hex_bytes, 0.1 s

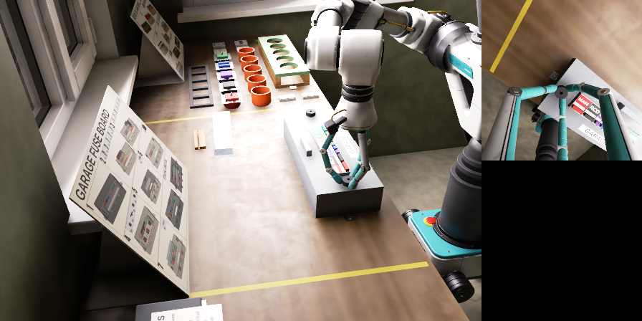R 202 582 767, 0 100 0, -25 0 97, 20, tips 0 -17 198, 14 8 199, -13 9 198. Base. Camera 666, -3 56 83, 100 6 0

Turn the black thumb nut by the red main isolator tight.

8008008007FC7FEAC0DFF800800800800800800800800800800800800
